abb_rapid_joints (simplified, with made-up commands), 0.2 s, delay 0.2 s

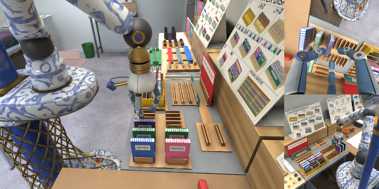R joints 64 38 52 112 -38 50 -71, 451 -162 140, 0 2 -100, 19 98 2, 38, tips 0 -27 147, 23 13 146, -23 14 147. Torso joints 575. Base. Camera 498 -624 507, -9 83 -55, 100 6 -6
MoveAbsJ [63.8,38.4,52.2,111.9,-38.1,49.5,-70.5], v10, fine, tool0;
g_MoveTo 37.9;
Set_thumb [0.0,-27.0,146.7];
Set_index [23.5,13.5,146.4];
Set_middle [-23.0,13.8,146.8];
Set_torso [574.8];
Set_base [0.0,0.0,0.0];

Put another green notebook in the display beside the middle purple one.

MoveAbsJ [65.9,43.1,49.8,109.0,-43.6,48.9,-81.5], v100, fine, tool0;
g_MoveTo 38.0;
Set_thumb [0.0,-27.3,146.4];
Set_index [23.5,13.6,146.3];
Set_middle [-23.5,14.0,146.8];
